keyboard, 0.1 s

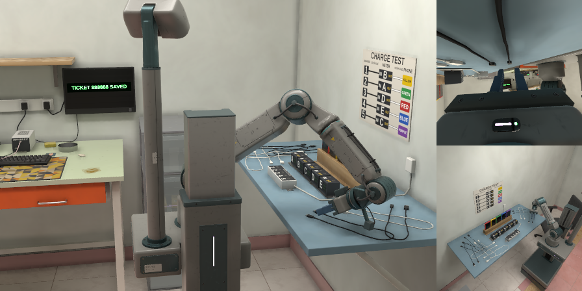R 333 632 1598, -59 52 62, -72 0 -69, 23. Base. Camera 670, 0 25 97, 100 0 0

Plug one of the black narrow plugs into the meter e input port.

> a5 f1 w5
